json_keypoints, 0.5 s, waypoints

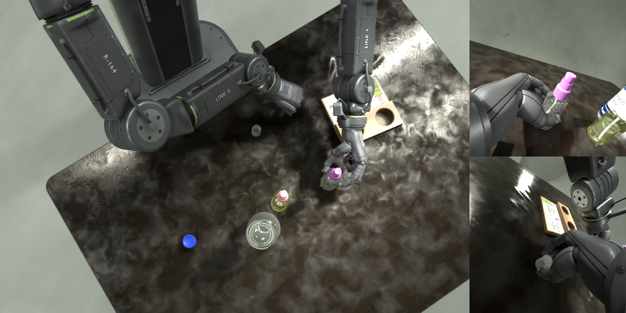R 346 117 18, 0 0 -100, 71 71 0, 19, tips 13 22 104, 20 53 105, 5 54 105, -8 34 55, -18 33 50. L 563 101 55, 22 -84 -50, -96 -26 2, 32, tips 12 -15 105, 20 -60 106, 6 -60 105, -9 -36 47, -18 -35 43. Base. Camera 662 -230 1287, -20 13 -97, 54 84 0
{"right": {"points": [346.6, 117.5, 138.2, 332.3, 103.6, 18.2, 360.0, 131.4, 18.1], "thumb": [12.8, 21.6, 104.2], "index": [20.0, 53.4, 105.2], "middle": [5.0, 53.6, 105.1], "ring": [-8.0, 33.8, 55.2], "little": [-17.6, 33.0, 49.8]}, "left": {"points": [536.2, 201.1, 114.8, 537.5, 93.8, 55.0, 587.8, 107.6, 54.1], "thumb": [12.4, -15.2, 104.7], "index": [20.1, -60.0, 105.6], "middle": [5.6, -60.0, 105.2], "ring": [-8.8, -36.2, 47.2], "little": [-18.2, -35.1, 42.8]}, "base": [0.0, 0.0, 0.000]}

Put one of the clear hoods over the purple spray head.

{"right": {"points": [347.8, 116.6, 157.3, 339.8, 109.2, 37.3, 355.2, 124.3, 37.3], "thumb": [13.6, 33.7, 101.6], "index": [19.3, 48.1, 104.6], "middle": [5.0, 48.2, 103.7], "ring": [-8.0, 33.8, 53.1], "little": [-17.6, 33.0, 47.8]}, "left": {"points": [536.4, 200.8, 114.0, 545.4, 95.3, 54.6, 580.2, 104.9, 53.8], "thumb": [13.4, -33.2, 100.6], "index": [19.0, -51.7, 103.7], "middle": [4.8, -51.8, 102.5], "ring": [-9.0, -36.4, 47.2], "little": [-17.6, -34.1, 43.8]}, "base": [-0.1, -0.2, 0.000]}
